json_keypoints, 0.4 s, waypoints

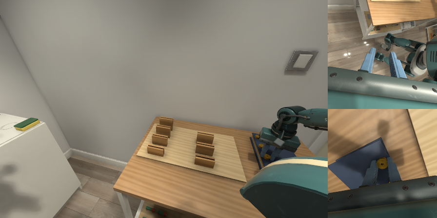R 215 -613 840, 0 0 -100, 88 48 0, 23. L 399 208 1132, -6 -56 -83, -91 -32 27, 32. Base. Head -28 30. Camera 109 -43 1282, 76 -41 -50, -48 -88 0
{"right": {"points": [215.5, -613.1, 960.1, 196.2, -623.3, 840.2, 234.1, -602.7, 840.1]}, "left": {"points": [405.9, 275.1, 1231.7, 375.5, 199.8, 1139.6, 423.0, 216.4, 1125.2]}, "base": [0.0, 0.0, 0.000], "head": [-0.497, 0.520]}

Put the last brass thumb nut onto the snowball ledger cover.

{"right": {"points": [215.5, -612.9, 954.4, 205.1, -616.5, 834.5, 224.3, -610.8, 834.3]}, "left": {"points": [405.9, 275.2, 1231.4, 375.5, 199.9, 1139.3, 423.0, 216.5, 1124.9]}}
